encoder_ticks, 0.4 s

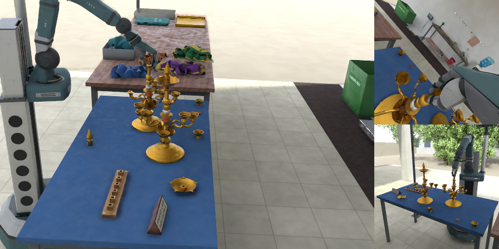R joints 11 3 121 17 -4, 541 -85 313, 3 -5 -100, 99 -14 3, 7, tips 16 34 124, 22 55 126, 4 57 125. Torso joints 582. Base. Camera 260 -2043 931, 22 88 -42, 97 -22 4
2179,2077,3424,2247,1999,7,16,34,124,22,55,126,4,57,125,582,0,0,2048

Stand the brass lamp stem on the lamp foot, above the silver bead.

2179,2079,3425,2245,1998,25,15,23,125,23,69,126,4,69,125,582,0,0,2048
